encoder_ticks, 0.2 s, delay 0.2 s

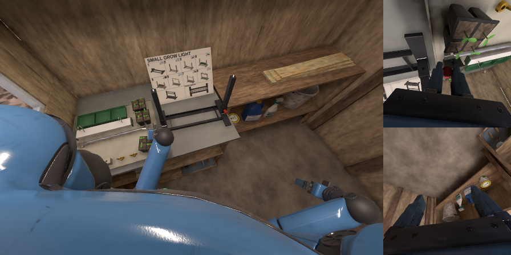R joints 54 -8 131 18 -103 -37, 332 -452 120, 42 -7 -91, 17 98 0, 94. L joints -5 -17 129 -35 -89 19, 402 315 108, 38 54 -75, -44 82 37, 20. Torso joints 682. Base. Camera 95 18 792, 49 14 -86, 27 -96 0
2664,1953,3539,2249,872,1627,94,1993,1858,3521,1654,1033,2263,20,682,0,0,2048

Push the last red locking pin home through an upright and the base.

2664,1953,3539,2249,872,1627,94,1980,1848,3506,1639,1082,2316,0,682,0,0,2048
